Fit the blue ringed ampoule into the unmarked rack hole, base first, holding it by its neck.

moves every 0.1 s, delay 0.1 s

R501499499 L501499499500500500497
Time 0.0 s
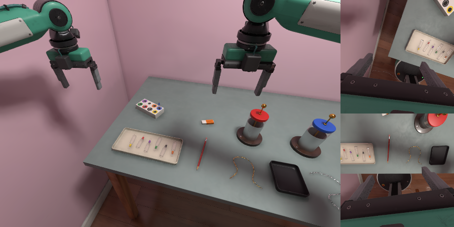C541 R549565346500600500600500491110e626524296 L424575371500600500600500492110e365535300

L504501501
L508503504501500500491
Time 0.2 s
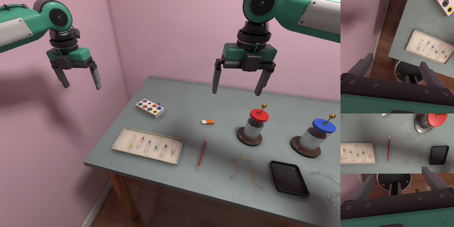C541 R549565347500600500600500491110e626524296 L424575371500600500600500491107e365535300

L515507510502500500500
L523512515502500500490
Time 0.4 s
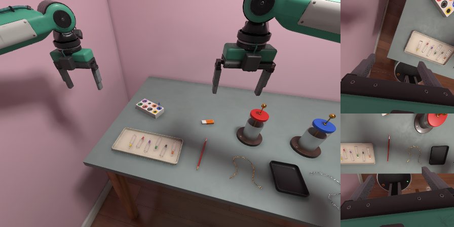C541 R549565347500600500600500491110e626524296 L426577373500600501600500492098e366535301

L529516520503500500500
L533519524504500499489
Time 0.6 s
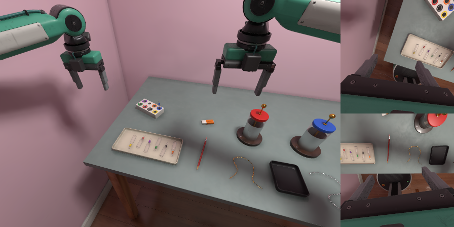C541 R549565347500600500600500491110e626524296 L432580377500600503600501491088e370535305

L536520525504500499500e528504526
L536520525504500500489e530503525
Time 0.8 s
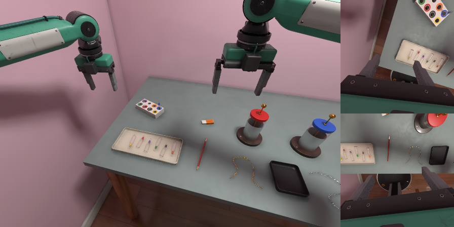C541 R549565347500600500600500491110e626524296 L439585383500600505600500491077e374536310

L536520525504500500500e532505525
L536520525504500499489e532509524
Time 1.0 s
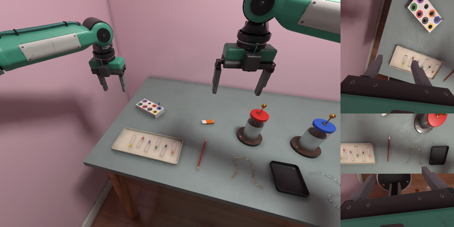C541 R549565346500600500600500491110e626524296 L447589388500600508600501491066e381537315

L535520525504500499500e534508523
L535520525504500499490
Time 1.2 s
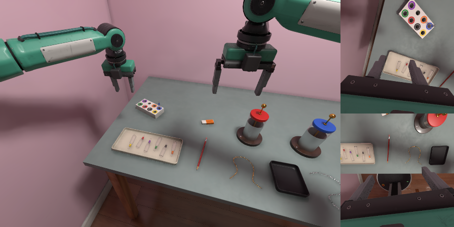C541 R549565346500600500600500491110e626524296 L455594394501599510600500491055e388538320

L536519526505500499500
L536520526505500500489
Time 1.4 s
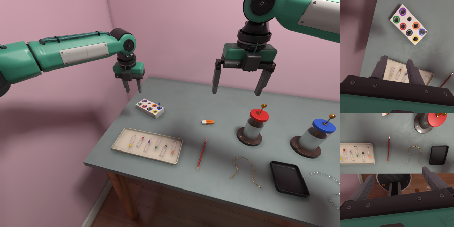C541 R549565346500600500600500491110e626524296 L463599400501599513600500491045e395540325

L535522525504500500500
L533524524504500499497
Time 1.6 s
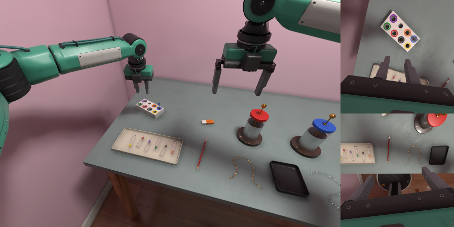C541 R549565346500600500600500491110e626524296 L471603406501599516600500491034e403543329

L529525521504500499500
L524524517e535516511
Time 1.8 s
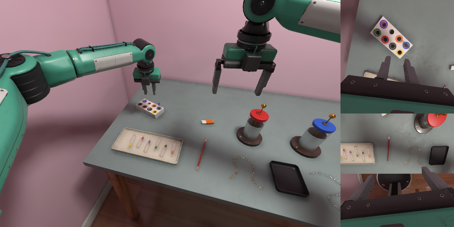C541 R549565346500600500600500491110e625524296 L478609412502598518600500491031e412547332

R499499498 L518520512e530512508
L512515508
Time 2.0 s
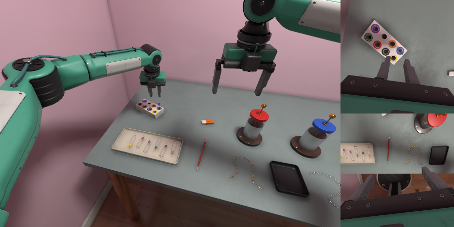C541 R549565346500600500600500491110e626524296 L483615415502598519600500491031e419550335

L506508504
hold
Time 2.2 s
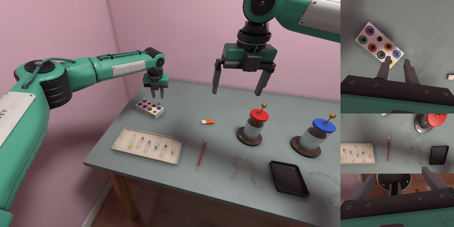C541 R549565346500600500600500491110e625524296 L485618417502598519600500491031e423552336

R499499499
hold
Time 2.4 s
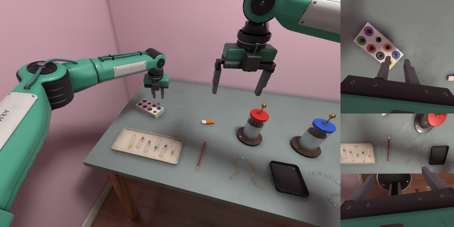C541 R549565346500600500600500491110e626524296 L485618417502598520600500491031e424552336

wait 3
L499498498
hold
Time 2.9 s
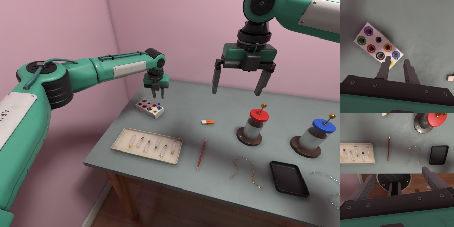C541 R549565346500600500600500491110e625524296 L485618417502598520600500491031e424552336

hold
L499500498
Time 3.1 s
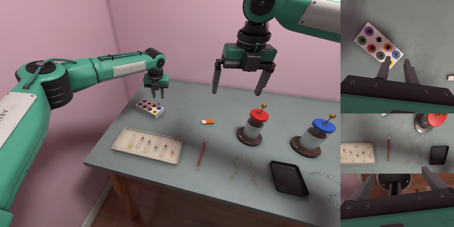C541 R549565346500600500600500491110e626524296 L485618417502598520600500491031e424552336

L499505499
L499512500500500500494
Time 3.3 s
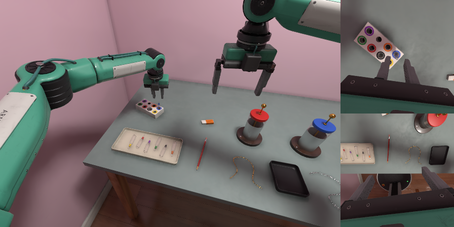C541 R549565346500600500600500491110e625524296 L485618417502598520600500491031e423552336

L500517500
L500519500500500500495
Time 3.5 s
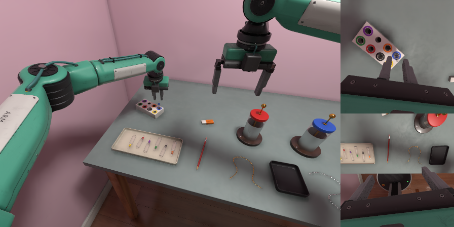C541 R549565346500600500600500491110e626524296 L485621417502598520600500491025e424554336

L500517499
L499513498
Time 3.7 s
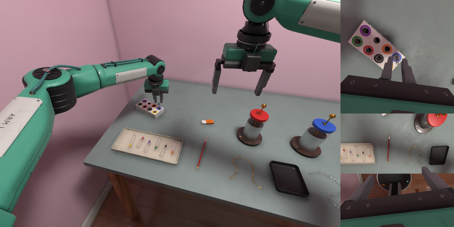C541 R549565346500600500600500491110e625524296 L485626418502598520600500491020e424557336

L499507498
hold
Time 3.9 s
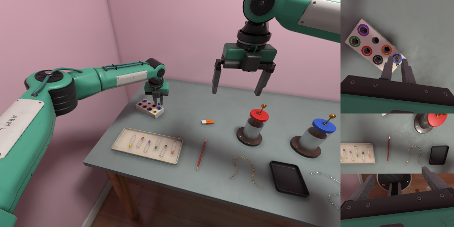C541 R549565346500600500600500491110e625524296 L485629417502598520600500491020e424558336

hold
L500499499500500500497
L501499500
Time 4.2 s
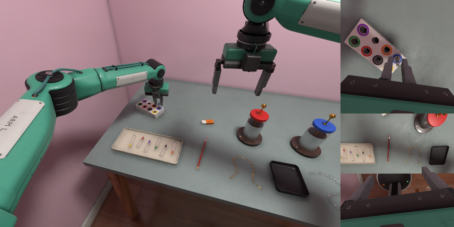C541 R549565346500600500600500491110e626524296 L485629417502598520600500491020e424559336

L501499499500500500497
L500499499500500500497
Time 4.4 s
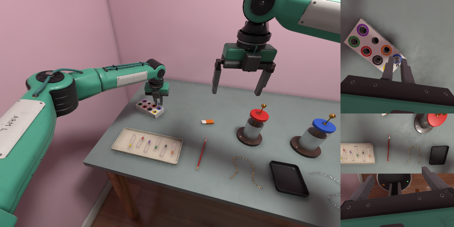C541 R549565346500600500600500491110e626524296 L485629418502598520600500491017e425559336

L499498499500500500497
L499498499500500500497
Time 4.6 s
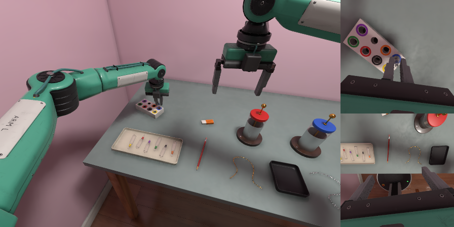C541 R549565346500600500600500491110e625524296 L486629418502598519600500491014e425559336

L499499499500500500497
L499499499500500500497
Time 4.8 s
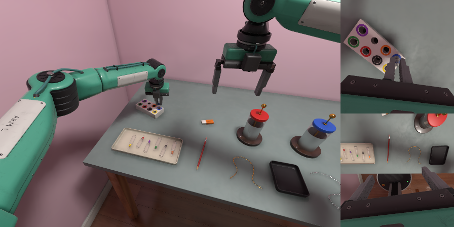C541 R549565346500600500600500491110e626524296 L486629418502598519600500491011e425559336

hold
L499498499
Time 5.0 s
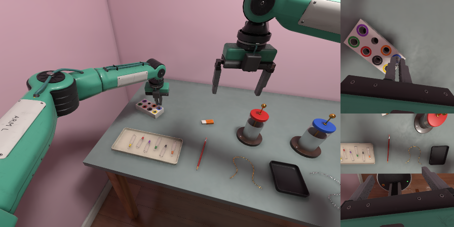C541 R549565346500600500600500491110e625524296 L485629418502598519600500491008e425559336

L499493499
L500486499
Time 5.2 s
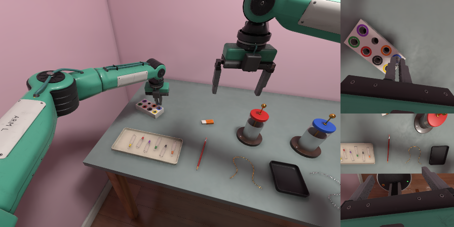C541 R549565346500600500600500491110e625524296 L485629418502598519600500491008e425559336

L500480498e503489500
L499478499
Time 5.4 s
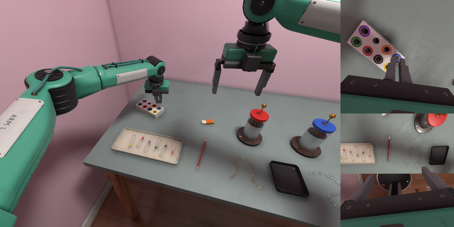C541 R549565346500600500600500491110e626524296 L486625418502598519600500491008e425558336

L497478501
L493480503
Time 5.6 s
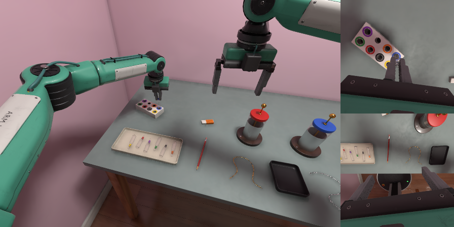C541 R549565346500600500600500491110e625524296 L485620418502598519600500491008e425554336

L484486511
L475493518
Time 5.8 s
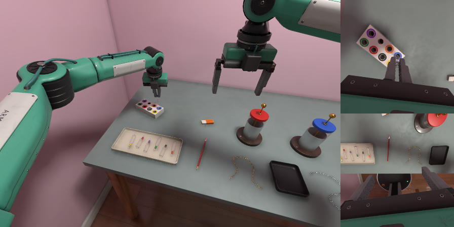C541 R549565346500600500600500491110e625524296 L483616419502598519600500491008e424552336

L472501519
L474504518
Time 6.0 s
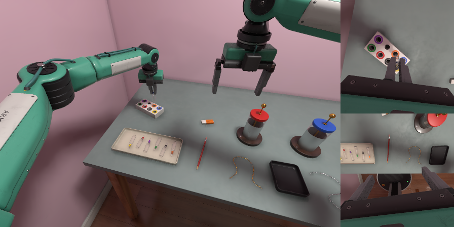C541 R549565346500600500600500491110e625524296 L477615424502598519600500491008e424553336

L484508511
L493511504
